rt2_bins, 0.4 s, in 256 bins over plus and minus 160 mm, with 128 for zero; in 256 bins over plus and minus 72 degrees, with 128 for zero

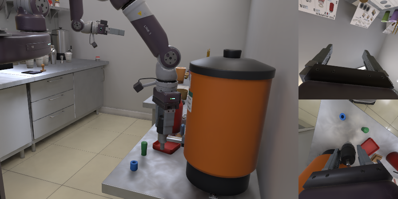R 563 -180 137, -1 1 -100, -27 96 1, 53. L 418 448 419, 99 9 -12, -9 100 1, 94. Base. Camera 434 -897 430, 11 96 -27, 99 -10 4

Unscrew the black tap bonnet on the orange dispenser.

0 128 128 128 127 128 43 111 128 128 128 128 128 128 0 128 128 128
